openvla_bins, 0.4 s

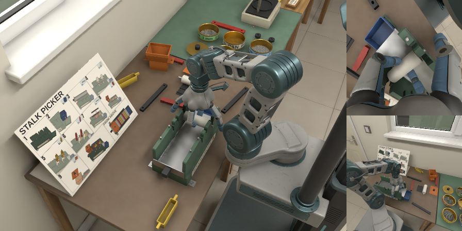R 86 10 1324, 0 66 75, -47 66 -58, 29, tips 0 -23 156, 98 0 155, 0 24 158, -97 0 156. Camera 1115, 0 -66 -75

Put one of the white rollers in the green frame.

128 129 129 128 128 128 36 128 109 137 129 128 128 128 158 147 128 128 128
